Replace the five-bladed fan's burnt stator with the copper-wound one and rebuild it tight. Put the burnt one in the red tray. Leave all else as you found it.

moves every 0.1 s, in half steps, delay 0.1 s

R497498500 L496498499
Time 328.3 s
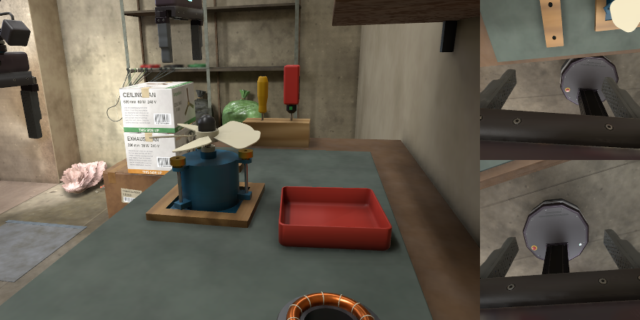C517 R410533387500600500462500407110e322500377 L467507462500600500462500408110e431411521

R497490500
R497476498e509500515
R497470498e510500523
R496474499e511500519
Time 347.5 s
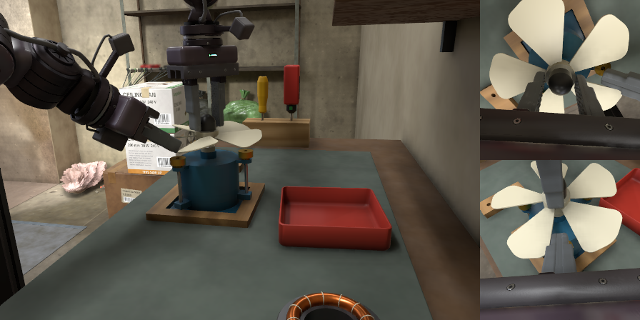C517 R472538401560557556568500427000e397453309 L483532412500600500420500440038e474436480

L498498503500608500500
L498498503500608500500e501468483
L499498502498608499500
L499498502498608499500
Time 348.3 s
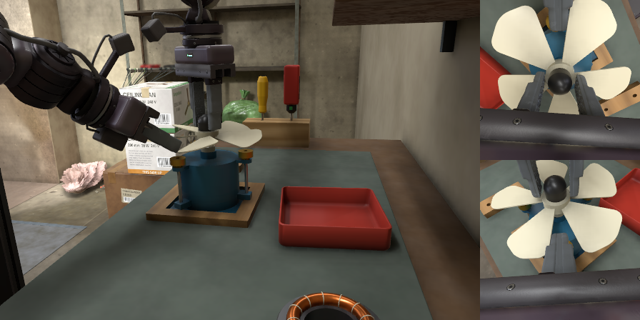C517 R472538401560557556568500427000e397453310 L483532412500600500456500590038e473420472

L498498503500608500500
L498498503500606500500e496482489
L498498503500606500500e498496493
L499498502500608500500e500500497
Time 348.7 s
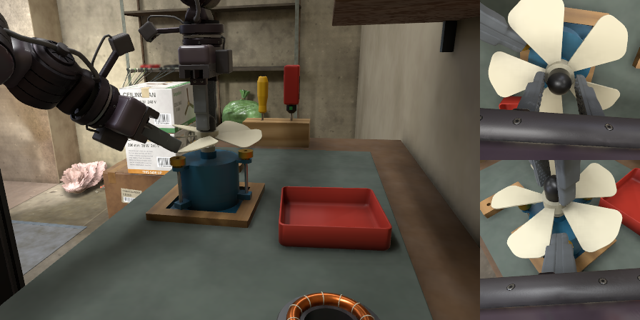C517 R472538401560557556568500427000e397453309 L483532411500600500537500593038e472415470

L498498503498608499500e500502497
L498498503498608499500e500502500
L498498503500608500500e500504497
L499498502500608500500e499504494
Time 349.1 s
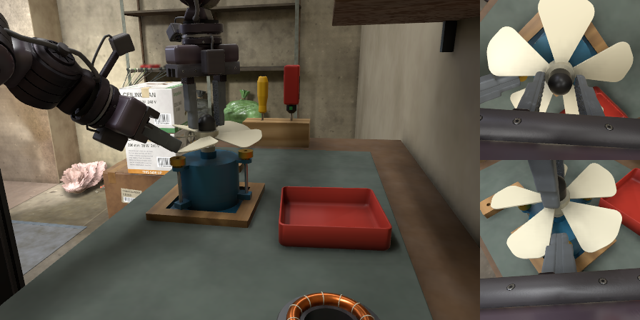C517 R472538401560557556568500427000e397453309 L483532412500600500594500535038e472415470

L499498502500608500500e500500497
L498498503500608500500e500502497
L498498503500608500500e500502497
L499498504500606500500e500502497
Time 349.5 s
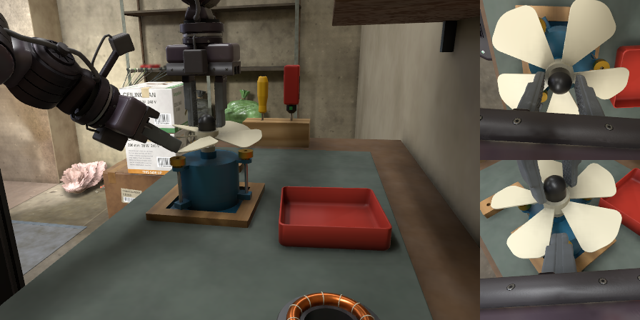C517 R472538401560557556568500427000e397453309 L483532411500600500593500464038e472415470

L500498503498604499500e500502497
L499498502498586499500
L498498503501562498462
L498498503501536498500
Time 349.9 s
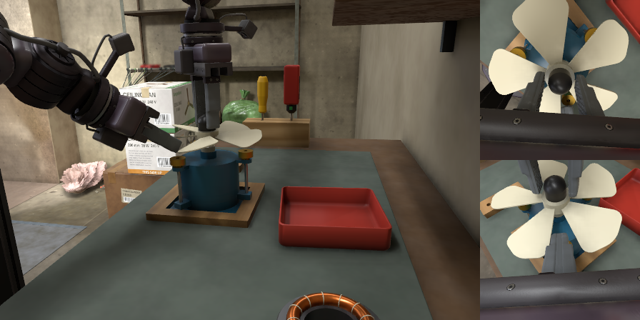C517 R472538401560557556568500427000e397453309 L484532412500600499538499408038e472413468

hold
L499498502499482502500
L499500502499454502500
L498502503500424500500
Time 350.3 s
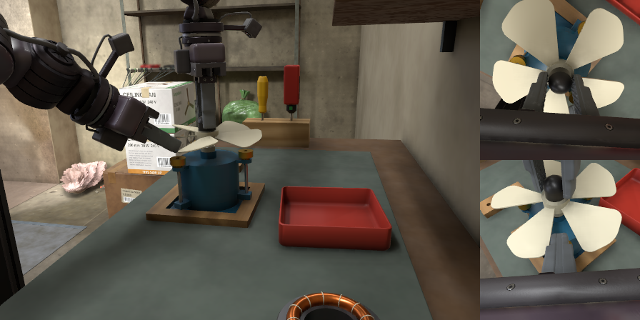C517 R472538400560557556568500427000e397453309 L483532411500600500538500408029e472414469

L498502503500402500500
L498504503500392500500
L498504503498390499500
L498506503497390500500
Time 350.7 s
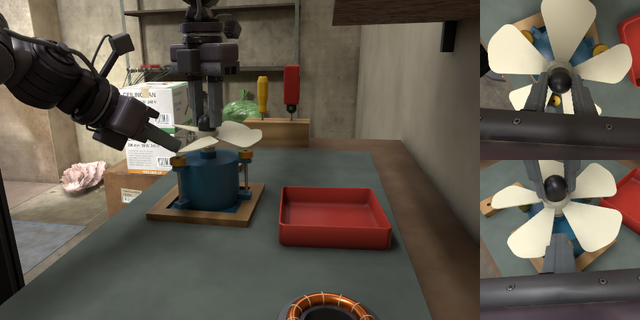C517 R472538401560557556568500427000e397453309 L483532411500600500590500457028e474421473

L499506502499390502500
L498506503500392500500
L498506503500392500500
L498506503500390500500
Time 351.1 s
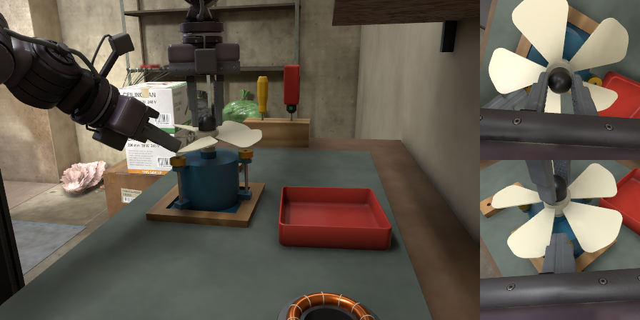C517 R472538401560557556568500427000e397453309 L483531411500600500593500538028e474429477

L498506503500390500500
L498506503498390499500
L498506503497390500500
L498506503499392502500
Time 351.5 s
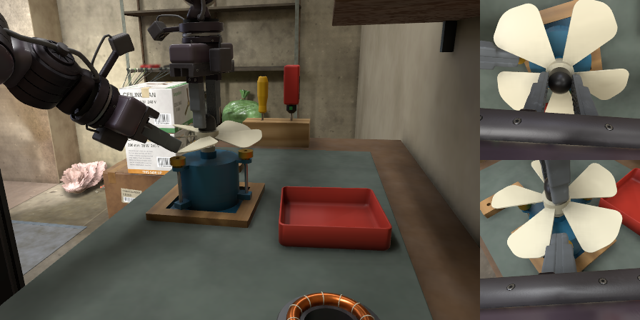C517 R472538401560557556568500427000e397453309 L483531411501600500534500594028e474436480

L498506503499392502500e498510499
L498506503499390502500
R499500502 L498506503500390500500e500502497
L498506503500392500500e500500497
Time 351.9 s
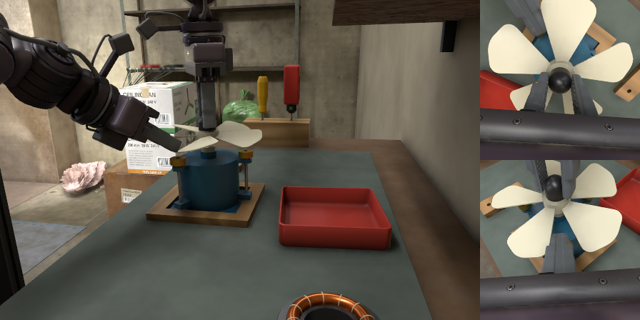C517 R472538401560557556568500427000e397453309 L484531412500600500463500593028e473438480

L498506503500392500500e500498497
L498506503500390500500e498504499
L498506503498390499500e499506502
L498506503498390499500e500502497
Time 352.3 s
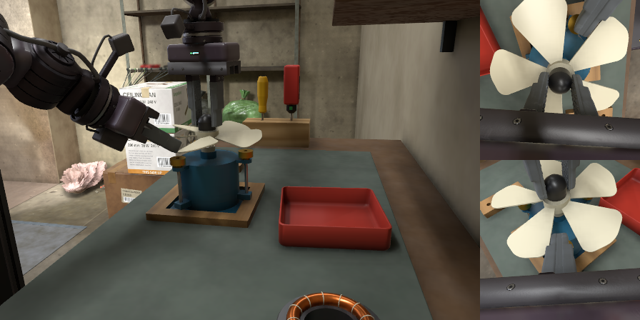C517 R472538401560557556568500427000e398453309 L483531411500600500403500525028e474437480

L498506503499390502500e500502497
L499506502499392502500e499504502
L498506503500390500500e498508499
L498506503500390500500
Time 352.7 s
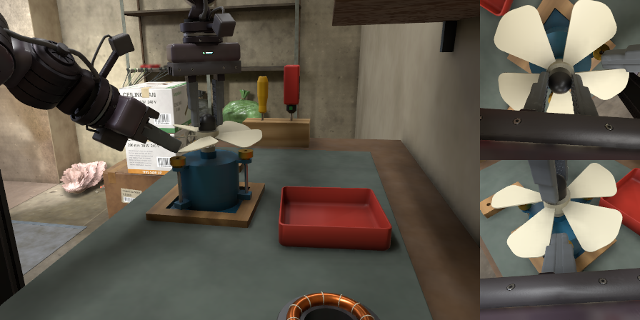C517 R472538401560557556568500427000e398454309 L484531411500600500416500445028e474438480

L498506503500394500500
L498506503500414500500
L498506503498438499510e497514500
L498506503498462499500
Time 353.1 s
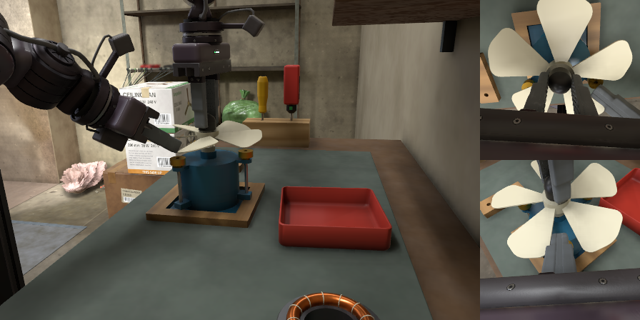C517 R472538401560557556568500427000e397453309 L483531411500600500467500406028e473442481

L498506503500482500500
L498506503499492502500
hold
hold
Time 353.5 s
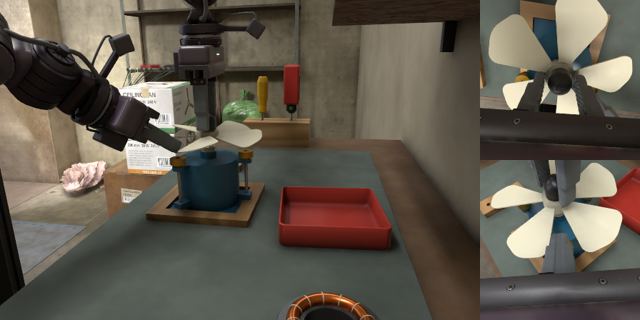C517 R472538400560557556568500427000e397453309 L483532411500600500485500401038e473443481

hold
hold
hold
hold
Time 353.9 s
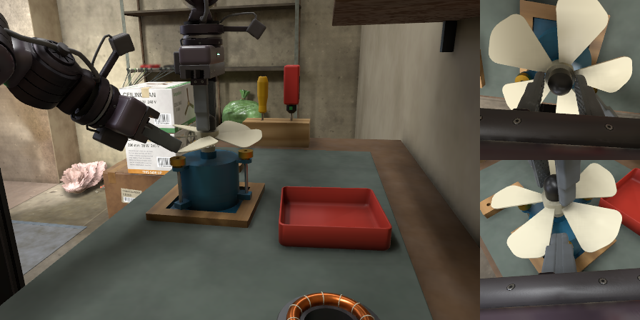C517 R472538401560557556568500427000e397453309 L483532412500600499485499401038e473443482

L499498502500524500500
L499498502501550498500
L499498502501576498500e505468487
L498498503500598500500e508452483
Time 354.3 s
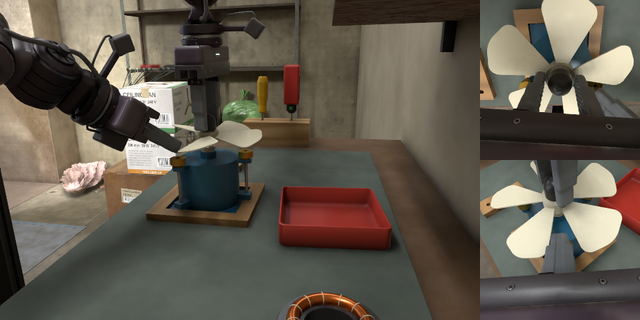C517 R472538401560557556568500427000e397453309 L483532411500600500460500408038e473442481

L498498503500608500500
L498498503500608500500
L498498503500608500500e502468484
L499498502500610500500
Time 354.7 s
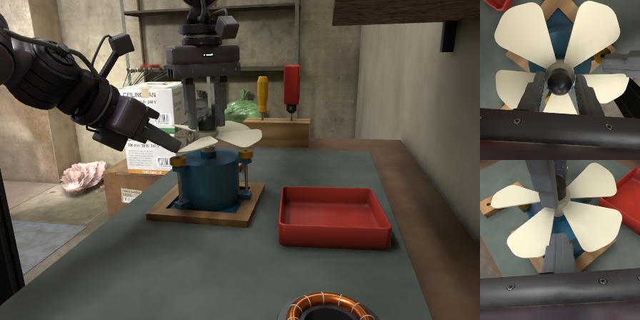C517 R472538401560557556568500427000e397453309 L483532411500600500406500467038e474433479

L499498502500608500500
L498496503500608500500
L498496503498608499500
L498498503498608499500
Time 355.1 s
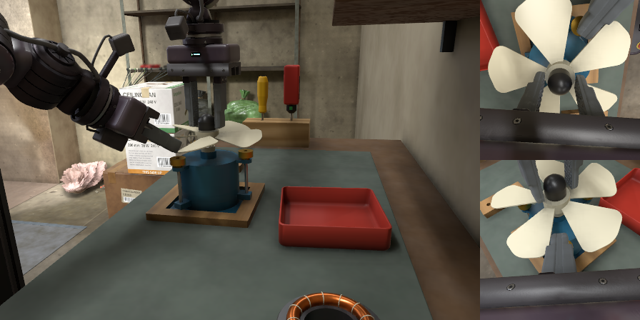C517 R472538401560557556568500427000e397453309 L483532411500600500412500548038e474426476

L498498503500608500500
L499498502500608500500
L499498502500608500500e492466471
L499498502500610500500
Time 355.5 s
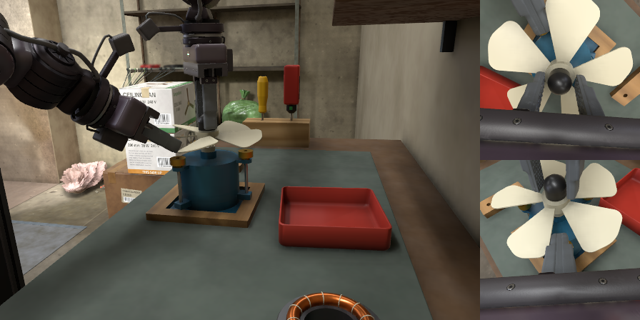C517 R472538401560557556568500427000e397453309 L483532411500600500487500599038e473418471

L498498503498610499500e495488486
L498498503498608499500e500502500
L499498504500608500500e500504497
L499498504500608500500e500502497
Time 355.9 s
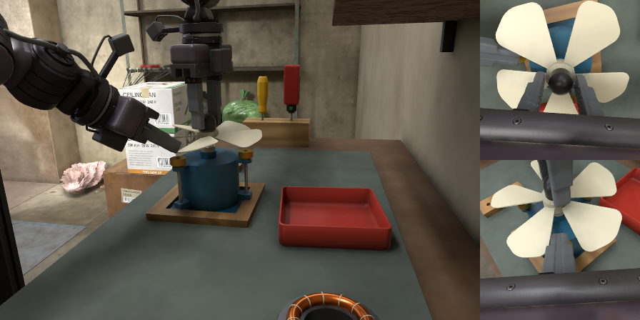C517 R472538401560557556568500427000e397454309 L483532411500600500565500576038e472415470

L498498503498608499500e500504497
L499498502498608499500e500500497
L499498502501608498500e499502494
L498498503501608498500e502506501
